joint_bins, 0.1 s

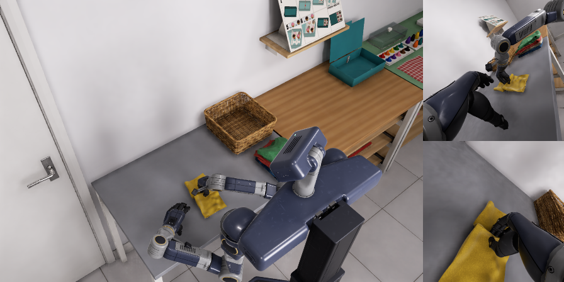R joints -14 32 -36 69 -12 -76 58, 534 33 814, -3 0 -100, 99 -16 -3, 6, tips 16 44 119, 21 63 124, 4 67 123, -12 67 121, -28 68 110. L joints 13 9 32 102 66 -108 -76, 406 234 935, 28 -42 -86, -50 71 -50, 96, tips 15 9 124, 21 -103 125, 4 -103 126, -12 -104 122, -27 -100 104. Torso joints 617. Base. Camera -398 676 2389, 55 -41 -73, -60 -80 0

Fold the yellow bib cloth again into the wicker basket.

128 127 128 129 128 128 128 5 128 128 128 128 128 128 128 127 129 128 128 128 128 128 128 128 128 128 128 128 128 128 254 128 128 128 128 128 128 128 128 128 128 128 128 128 128 128 128 128 128 128
